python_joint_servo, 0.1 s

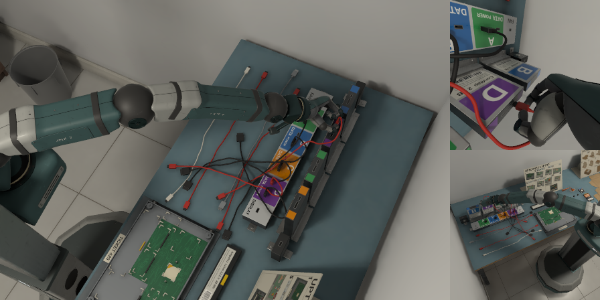R joints 55 82 40 -1 -77, 530 -711 170, -12 -84 -53, 99 -5 -15, 1, tips 18 36 106, 18 60 107, 7 45 63. Torso joints 768. Base. Camera -197 -756 1431, 39 23 -89, 37 -93 -7
arm.servo_j([0.952, 1.423, 0.698, -0.010, -1.340])
arm.gripper.move(0.001)
arm.move_thumb(0.018, 0.036, 0.106)
arm.move_index(0.018, 0.060, 0.107)
arm.move_middle(0.007, 0.045, 0.063)
torso.move(0.768)
base.move(0.000, 0.000, 0.000)

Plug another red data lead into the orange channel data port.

arm.servo_j([0.952, 1.431, 0.689, -0.009, -1.340])
arm.gripper.move(0.000)
arm.move_thumb(0.018, 0.043, 0.103)
arm.move_index(0.019, 0.054, 0.104)
base.move(0.000, 0.000, 0.001)
